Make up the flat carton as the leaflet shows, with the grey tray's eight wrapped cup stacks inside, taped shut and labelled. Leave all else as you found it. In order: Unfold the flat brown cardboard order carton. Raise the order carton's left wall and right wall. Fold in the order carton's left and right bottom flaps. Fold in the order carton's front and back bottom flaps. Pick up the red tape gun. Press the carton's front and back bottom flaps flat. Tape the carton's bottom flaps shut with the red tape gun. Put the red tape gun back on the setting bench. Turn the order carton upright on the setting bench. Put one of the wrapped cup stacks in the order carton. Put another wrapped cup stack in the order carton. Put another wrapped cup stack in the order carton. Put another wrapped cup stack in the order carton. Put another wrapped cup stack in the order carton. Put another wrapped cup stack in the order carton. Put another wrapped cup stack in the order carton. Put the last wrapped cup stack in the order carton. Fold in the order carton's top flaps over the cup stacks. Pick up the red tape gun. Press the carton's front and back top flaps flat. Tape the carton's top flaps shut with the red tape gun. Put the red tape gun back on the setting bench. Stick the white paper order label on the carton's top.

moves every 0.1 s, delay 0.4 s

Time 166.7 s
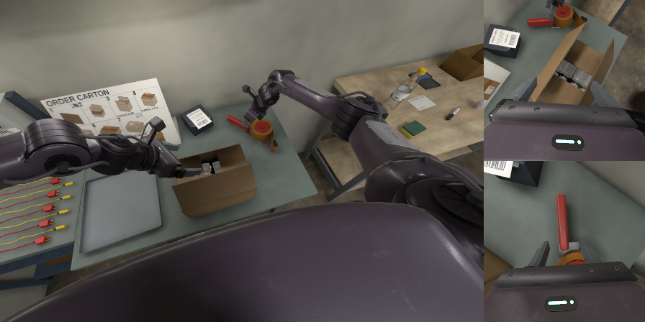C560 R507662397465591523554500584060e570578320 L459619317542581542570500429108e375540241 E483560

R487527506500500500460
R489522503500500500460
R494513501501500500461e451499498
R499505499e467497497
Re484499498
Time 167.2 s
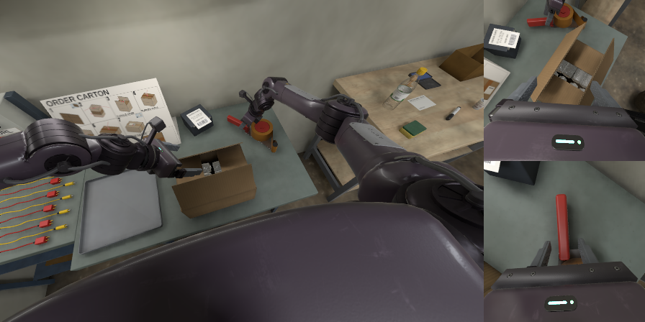C560 R502673399464591522553500585039e555580320 L459619317542581542570500429108e375540241 E483560

Re494502499
Re497502499
Re498502500
hold
R502502496e503502500
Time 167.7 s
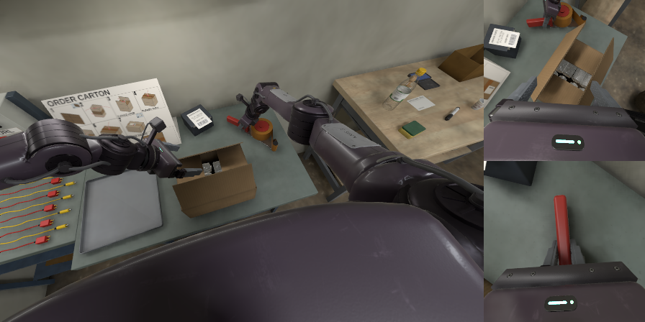C560 R500676401463590523553500585022e542580320 L459619318542581542570500429108e376541242 E483560

R502491496500500500500e524501503
R503477497500501502500e542500503
R511463501502505508500e555503498
R520456503503509515500e560506490
R527453507505512521500
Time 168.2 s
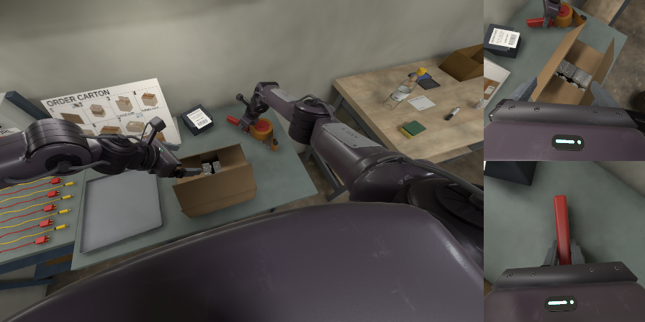C560 R500675401464590522553500585022e548580320 L459619318542581542570500429108e376541242 E483560

R529453509505513524500
R530454510505513524500
R529457511505514524500
R530466511505514525500
R531476511506514525500
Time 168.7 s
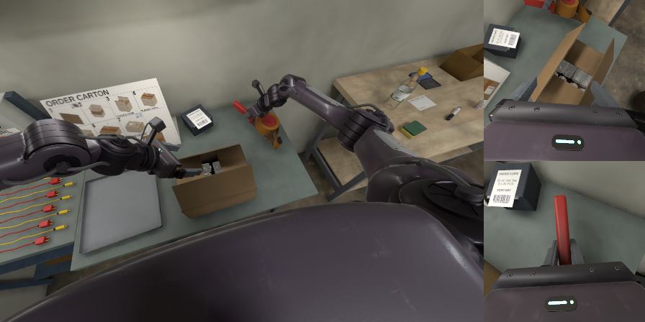C560 R510653404443574536565513574022e581584312 L459618317542581542570500429108e375540241 E483560

R531483510506514524500
R532486510505514524500
R532488510505514524500
R533488510505514524500
R533488510505514525500
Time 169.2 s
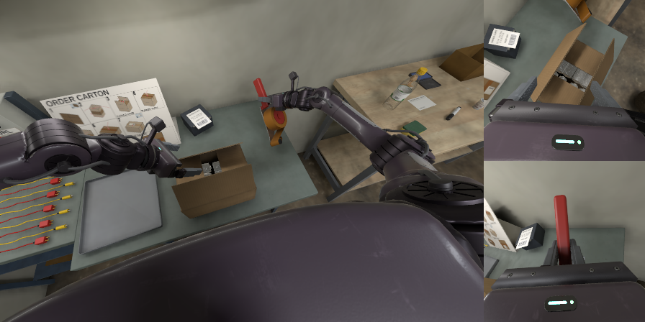C560 R526637411429537560570540559022e596591298 L459619317542581542570500429108e375540241 E483560

R534488509505514525500
R534489509505514525500
R534489509505514524500
R529490507504512520500
R522492504503509516500
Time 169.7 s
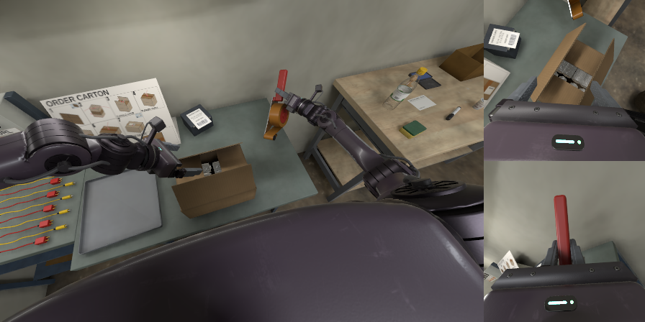C560 R545631418440497580559566546022e591602289 L459619317542581542570500429108e375540241 E483560

R512494501501505509500
R503497499500502503500
R499497499500500501500
hold
hold
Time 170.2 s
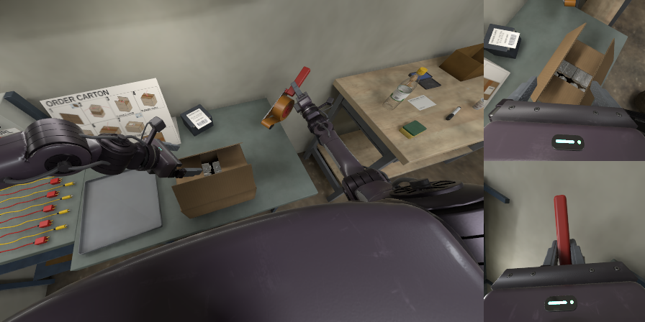C560 R560628421461475588543580542022e582609287 L459619317542581542570500429108e375540241 E483560

hold
hold
R499497498
R498496498
R499497498499500501500
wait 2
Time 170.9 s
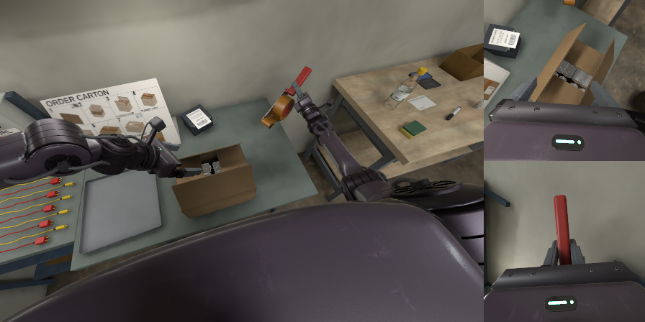C560 R559628422461475588542580542022e581609288 L459619317542581542570500429108e375540241 E483560

hold
B500502498
B498510491
B496521480
B495532470
B494541463
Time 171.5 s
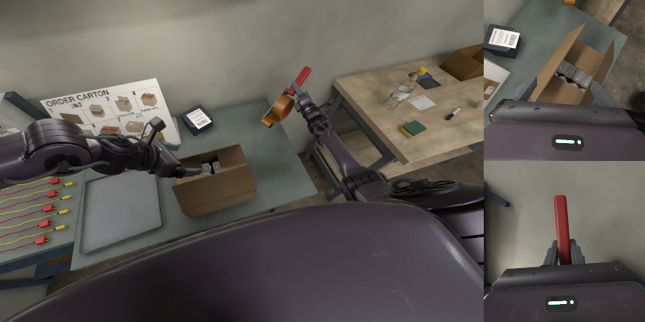C560 R559628422461475589542581541022e581609287 L459619317542581542570500429108e375540241 E483560

B492549456
B491555450
B492559445
B492561443
B492561443
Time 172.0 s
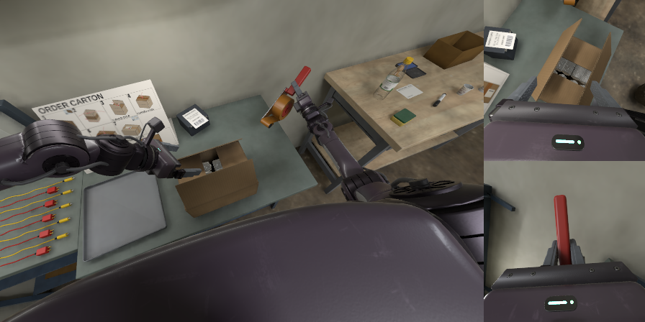C560 R558627421461475589542581541022e579609284 L458619317542581542570500429108e372541241 E483560

B492559445
R499497499 B492556448
B492550453
B493543460
B495534469
